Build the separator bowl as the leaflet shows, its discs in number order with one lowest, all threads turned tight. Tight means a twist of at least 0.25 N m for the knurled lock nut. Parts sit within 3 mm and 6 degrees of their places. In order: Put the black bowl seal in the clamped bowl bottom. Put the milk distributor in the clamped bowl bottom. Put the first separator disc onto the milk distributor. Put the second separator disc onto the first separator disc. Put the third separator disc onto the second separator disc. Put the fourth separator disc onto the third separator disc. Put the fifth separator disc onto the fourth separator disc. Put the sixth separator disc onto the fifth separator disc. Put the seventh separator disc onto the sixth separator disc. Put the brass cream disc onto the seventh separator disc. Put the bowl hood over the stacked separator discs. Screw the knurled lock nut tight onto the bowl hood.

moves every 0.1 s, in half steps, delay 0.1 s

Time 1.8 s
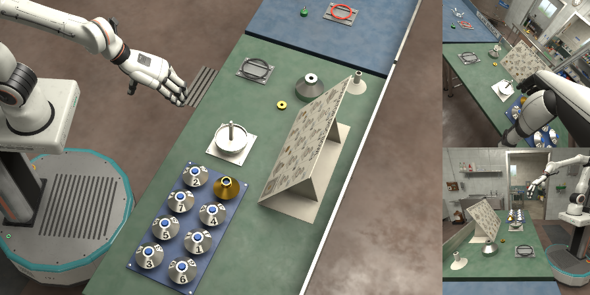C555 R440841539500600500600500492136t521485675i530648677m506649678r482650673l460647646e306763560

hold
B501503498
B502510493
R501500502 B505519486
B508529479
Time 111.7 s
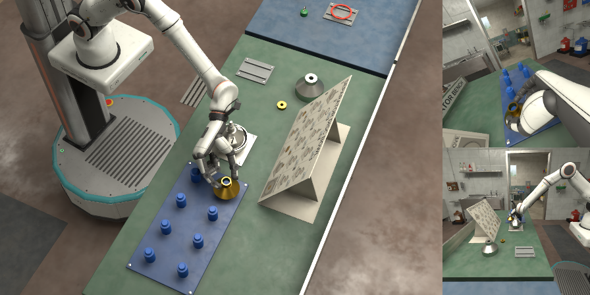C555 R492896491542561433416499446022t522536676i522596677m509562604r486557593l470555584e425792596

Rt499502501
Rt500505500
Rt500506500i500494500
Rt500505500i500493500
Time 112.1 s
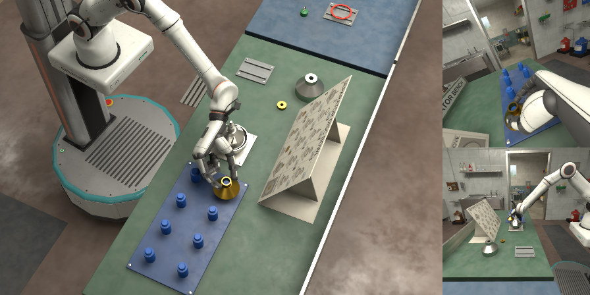C555 R492896491543561433416499446020t521538677i521596678m509562605r486557594l469555585e425792596

Rt500504500i500493500
Rt500501500i500498500
Rt501506499i501493498m500500499r500500499l501500499
Rt501513497i502486496m500499495r500500496l501500496
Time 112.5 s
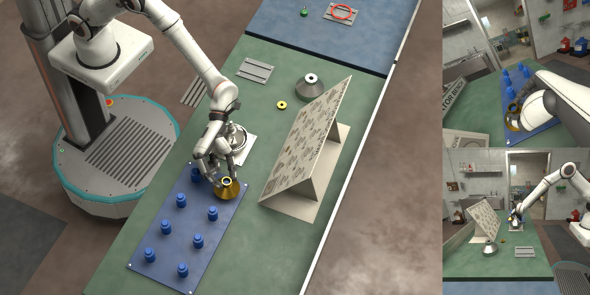C555 R492895491543561433416499446015t521540677i521591679m509562605r486557594l469555585e425792596

Rt502518495i503482494
Rm500500495r500500496l501501496
Rt502519495i503482495m500500495r500500496l501501496
Rr500500496
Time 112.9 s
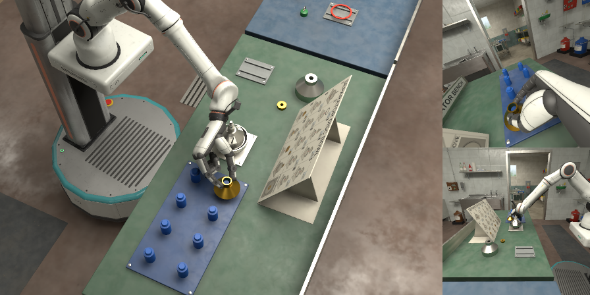C555 R492896491543561433416499446013t521542677i522589678m509562600r486557589l470556580e425792596

Rm500500496r500501496l500501497
Rm500500496r500501496l500501497
R497482500
R497454500m500500496r499501496l500501497
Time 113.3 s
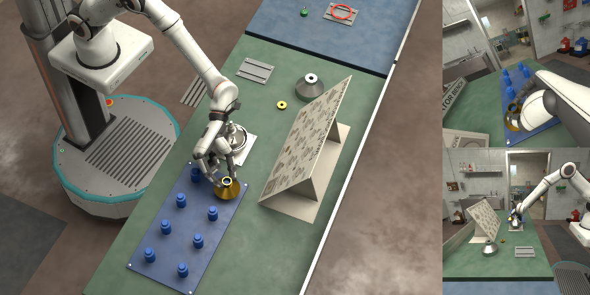C555 R492895491542561433416499446013t521542677i522589678m510562594r486558584l470557576e425791597

R498426506500498500500
R499408517500494500500m500501497r499501497l500501498
R499404537500486500500
R499416560500476500500m500502498r500502498l500501499
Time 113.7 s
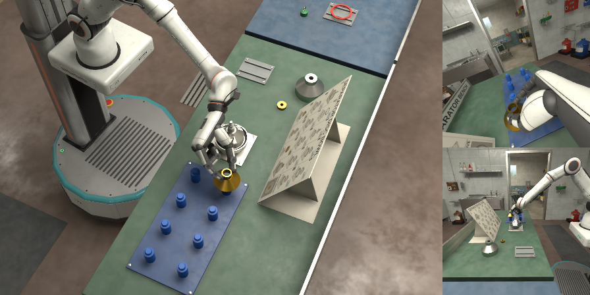C555 R492879494545561435418499443013t521542677i522589678m510563590r486559581l469559573e416781603

R500438578500472500500
R502456592500470500500
R502470598500468500500
R502482598500468500500
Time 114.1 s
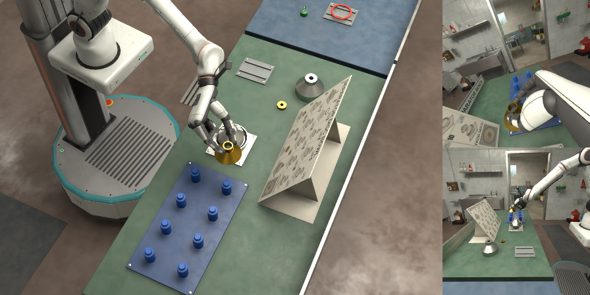C555 R493866512558561446432499427014t521542677i522589678m510564589r486560579l469560572e401770616

R503492584500476500500
R502498562500484500500
R502504550502490501500
R503512555503492500500
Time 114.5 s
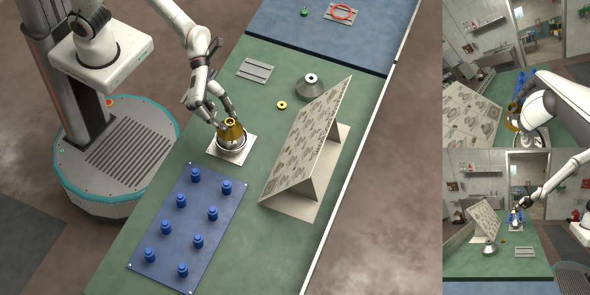C555 R494865529565561455444499417014t521542677i522589678m510564589r486560579l469560572e393766622

R503524548
R501546528500498500500
R500560510
R499554502
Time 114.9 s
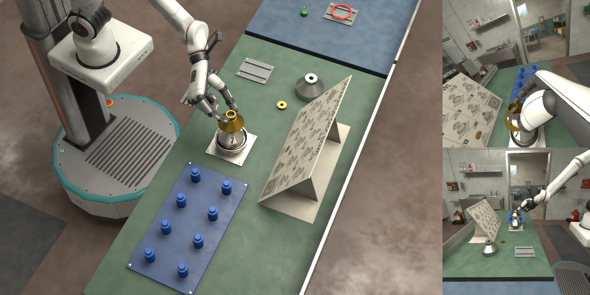C555 R495872538566561457447499415014t521542677i522589678m510564589r486560579l469560572e397767622

R497538500
R497516500
hold
hold
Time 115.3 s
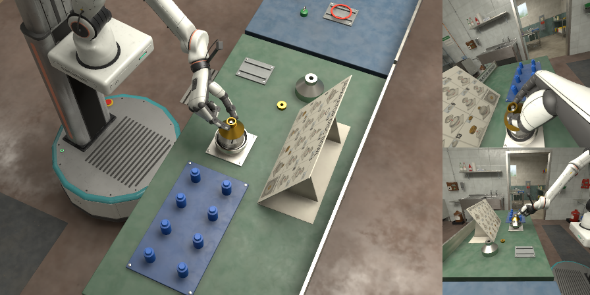C555 R495879538567561457447499415014t521542677i522589678m510564589r486560579l469560572e401769620

R496514499503500500500
R496530499504500498500
R497532498
R497524498
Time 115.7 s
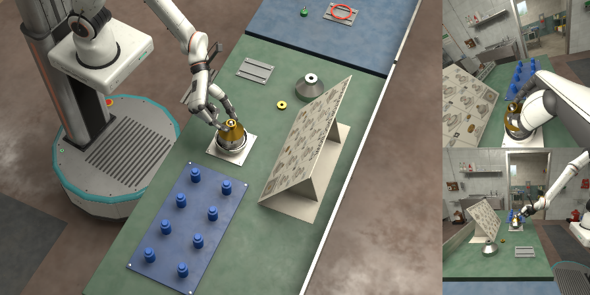C555 R495883538567561458447501415014t521542677i522589678m510564589r486560579l469560572e404770619

hold
R497502500
hold
hold
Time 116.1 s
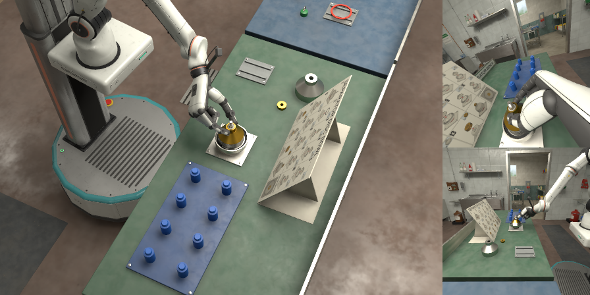C555 R495886537567561458447501415014t521542677i522589678m510564589r486560579l469560572e405771618

R497498500t502515496i502487496
R497496500t501505499i501495499
Rt500499500i500501500
R496492502t500498500i500501500
R482482517t500498500i500501500
R470470532t500498500i499502500
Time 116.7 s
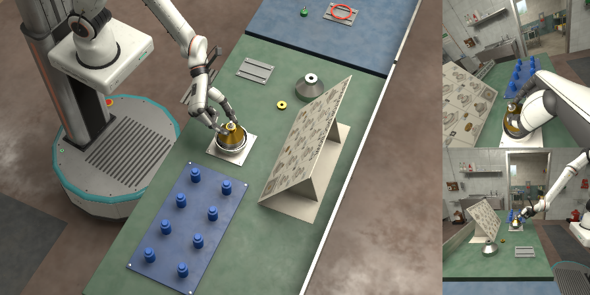C555 R493884539567561459447501415017t521539677i522591679m510564589r486560579l469560572e402769620

R486468550500496500500t500495500i499506500m500499502r500499502l500499502
R517474563498492499500t500490500i499511500m500500503r500496504l500500504
R548486568498484499500t500486500i500514500m499498510r500498509l500498505
R571498568498474499500t500490500i500511500m499500508r500499506l502497508
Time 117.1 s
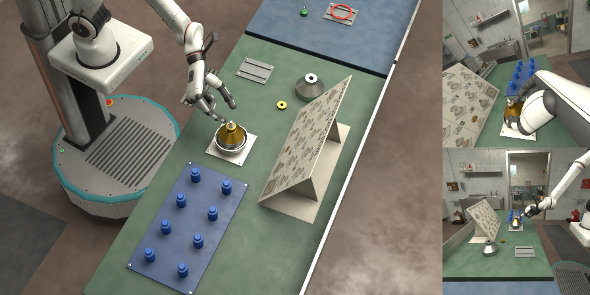C555 R496879552570561462452500412032t521530677i521602679m509563593r486557584l468559576e397767625

R582506564500468497500i500506499m499500509r500500504
R584510558498466496500m500499507r500500503l501500502
R584512558498466496500m500499506r500500503l500500503
R586510559501466496500r500500503
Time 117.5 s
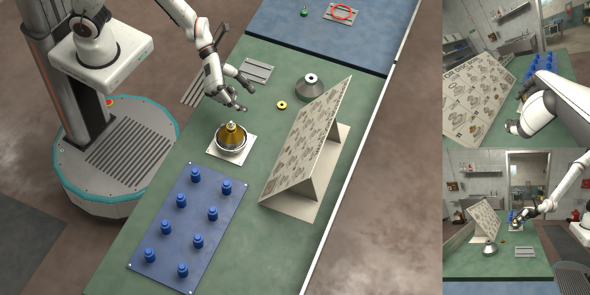C555 R515881566578559479474500403039t521524677i521608678m509562604r486557590l470557582e404769626

R586508559501466496500r500500503
R586508556500464497500r500500503l501499501
R587510557501464496500
R586510556501466496500
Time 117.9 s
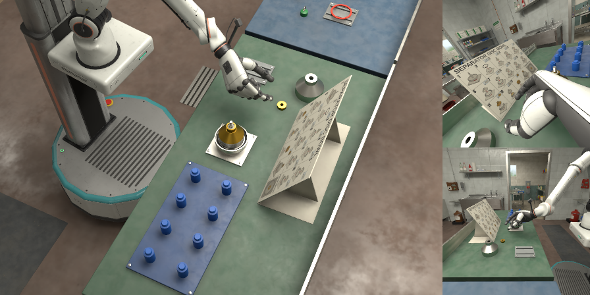C555 R535883580582557499499500400040t521524677i521608678m509562605r486557593l470555585e412773625

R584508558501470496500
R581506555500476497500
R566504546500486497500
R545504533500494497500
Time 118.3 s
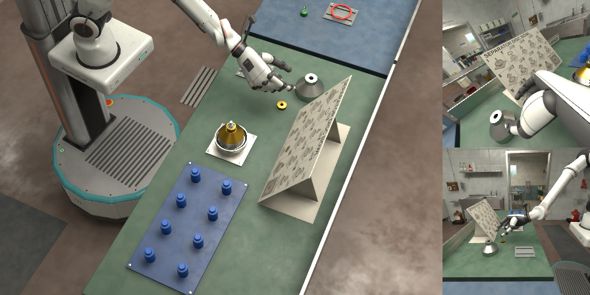C555 R553886592582556513516500401040t521524677i521608678m509562605r486557594l470555585e421779625

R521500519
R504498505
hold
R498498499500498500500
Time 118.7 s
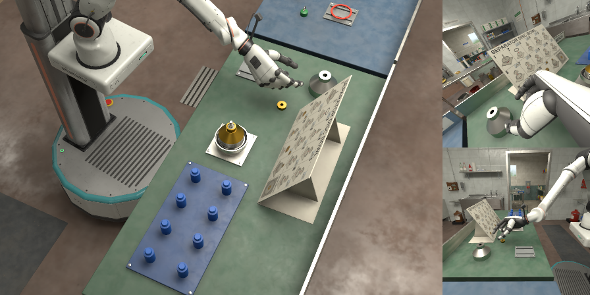C555 R556886594582555514516500401040t521524677i521608678m509562605r486557594l470555585e423780626

hold
hold
R520504503
R547514508
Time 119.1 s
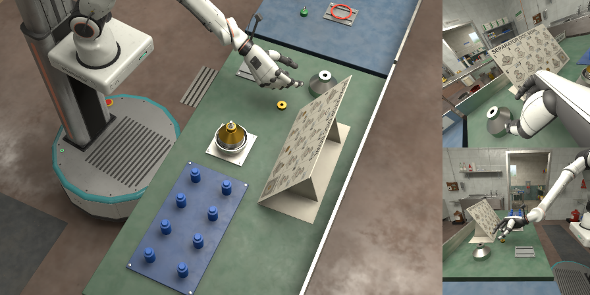C555 R558886594582555514517500401040t521524677i521608678m509562605r486557594l470555585e424781626

R569524516
R579526519
R572522515
R557518511
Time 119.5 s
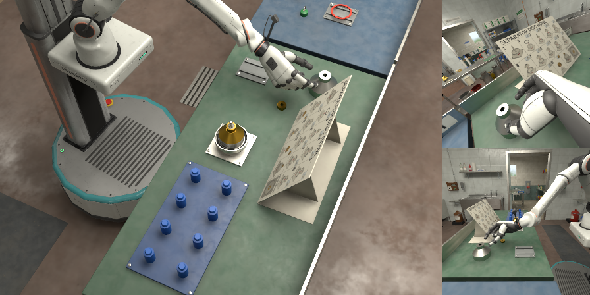C555 R574892598582555514517500401040t521524677i521608678m509562605r486557594l470555585e436791627

R541512509
R527508508
R512502504
hold
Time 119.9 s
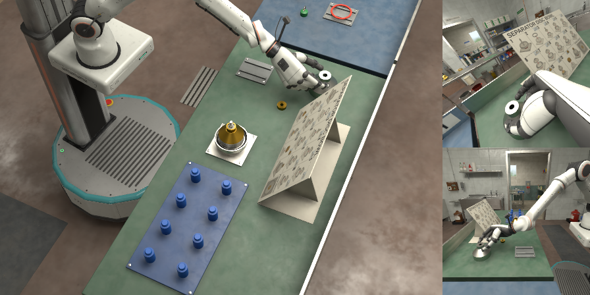C555 R581895599582555514517500401040t521524677i521608678m509562605r486557594l470555585e440797628

hold
hold
Rt500507500i500496500
hold
Rt500506500i500496500
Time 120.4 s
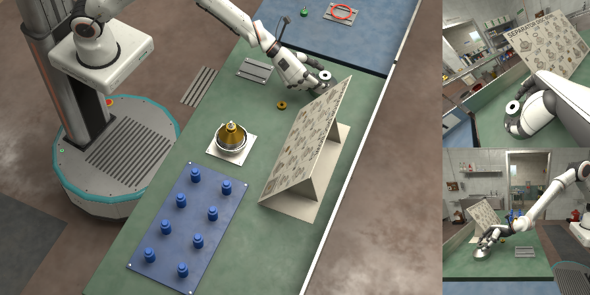C555 R581895599582555514517500401033t521529677i522606678m509562605r486557594l470555585e440797628

Rt500505500i500496500
Rt500505500i500496500
Rt500505500i500496500
Rt500505500i499496500
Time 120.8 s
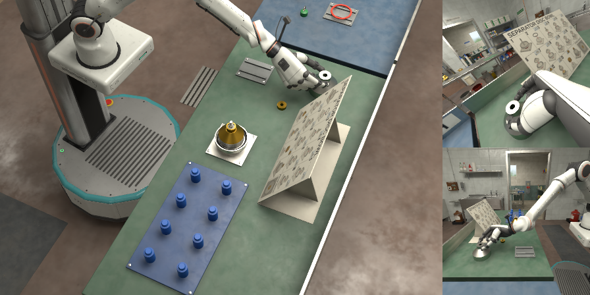C555 R581895599582555514517500401025t521535677i522602678m509562605r486557594l470555585e440797628

Rt500505500i499496500
Rt500500499i500496500
Ri500495500
Rt501507499i501495499
Rt502518497i502485497m500500497r500500496l500501497
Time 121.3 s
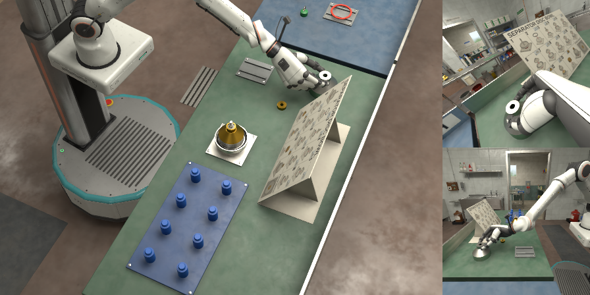C555 R581895599582555514517500401022t521537676i522598678m509562605r486557594l470555585e440797628

Rt502527493i503477493m500500495l501500496
Rt502528492i503474492r500500496l501501496
Ri503473492m500500495r500500496l501501496
Rm500500496r500500496
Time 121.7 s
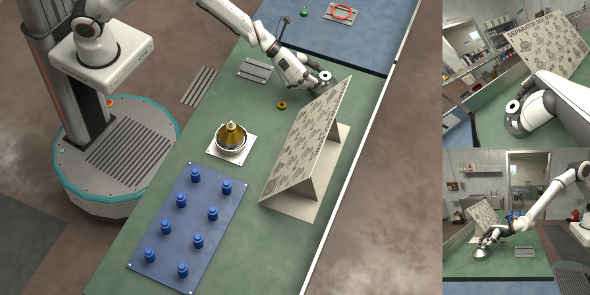C555 R581895599582555514517500401018t521540677i521597678m509562599r486557589l470556580e440797628

Rm500500496r500501496l500501497
Rm500500496r500501496l500501497
Rm500500496r500501496l500501497
R498482499m500500496r499501496l500501497
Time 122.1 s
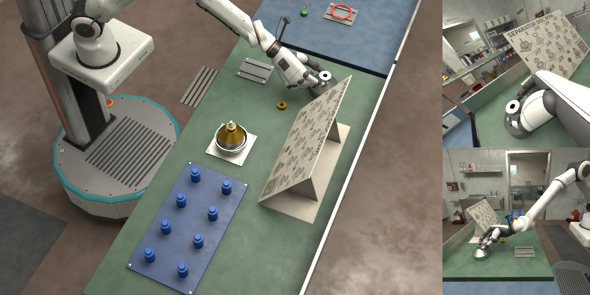C555 R581895599582555514517500401018t521540677i521597678m509562594r486558583l470558576e440797628

R497454498m500501496l500501497
R491422495501502498500r499502498
R483398492501504498500
R473396486500508500500m500501499r500502499l500501499
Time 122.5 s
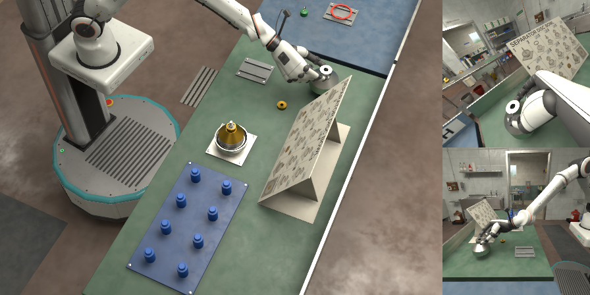C555 R579881598583555513515500401019t520540677i521597678m509563590r486560580l469559573e434789628

R462400478500514500500
R447412467500518500500
R435426457500522500500
R424444451500524500500
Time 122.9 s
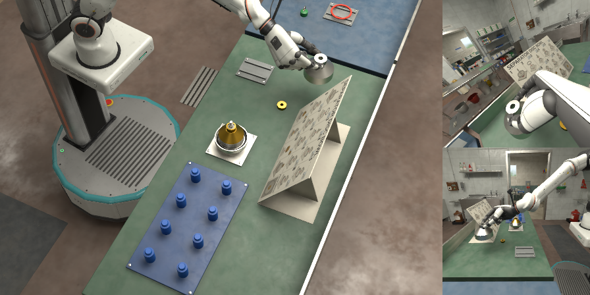C555 R569862591584555502502500400019t520540677i521597678m509564589r486560580l469560572e422779629

R418462446500524500500
R415476444500524500500
R411486441499524502500
R411494441499524502500
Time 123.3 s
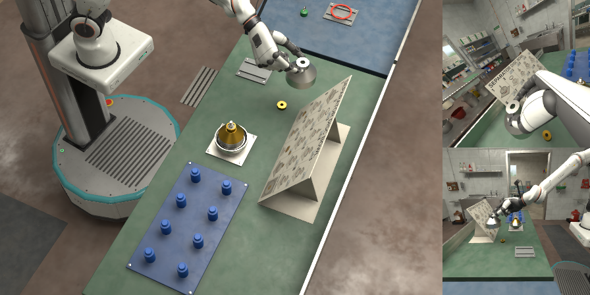C555 R551856578583555487485500401019t520540677i521597678m509564589r486560580l469560572e411772628

R411498439500524500500
R411500439500524500500
R411500439500524500500
R410498440500526500500
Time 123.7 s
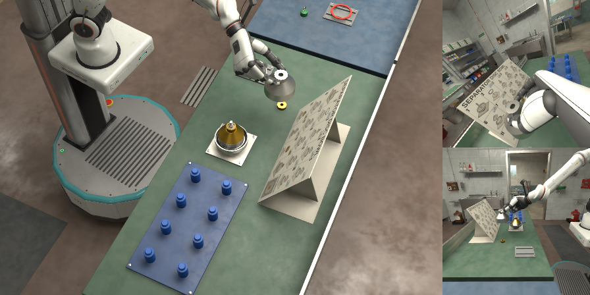C555 R532856565580554474468500405019t520540677i521597678m509564589r486560580l469560572e402769627

R410498440502526501500
R410500440500524503500
R411500439499522502500
R411500439500518500500
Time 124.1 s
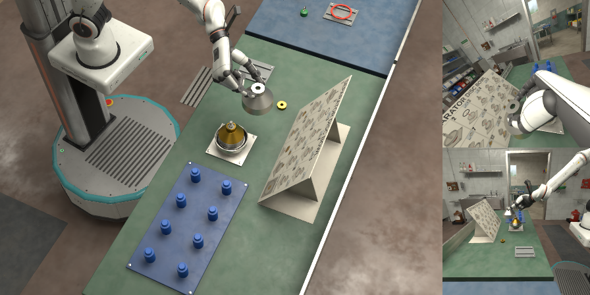C555 R513856551574555461453500412019t520540677i521597678m509564589r486560580l469560572e395766626

R411502439500514500500
R420510446499510502500
R444524461
R469548478
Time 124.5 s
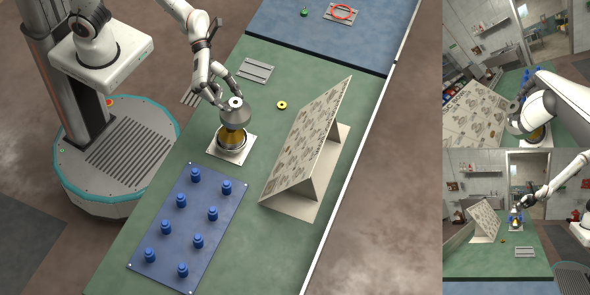C555 R497859539571555456448500415019t520540677i521597678m509564589r486560580l469560572e389765626

R486574492
R496578499
R497566500500502500500
R497538500
